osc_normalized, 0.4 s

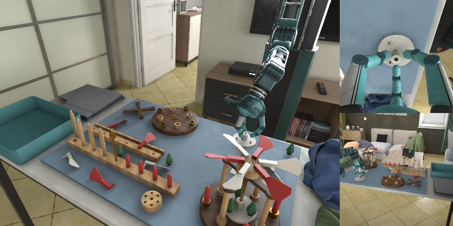R 463 36 53, 0 0 -100, -94 33 0, 31, tips 0 -23 153, 21 12 153, -21 12 153. Base. Camera 1202 250 566, -67 -54 -52, -63 77 1

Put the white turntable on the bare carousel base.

[-0.002, -0.001, -0.049, 0.000, 0.000, 0.000, 0.94, 0.000, 0.054, 0.000, -0.038, -0.024, -0.001, 0.040, -0.023, 0.001, 0.000, 0.000, 0.000]
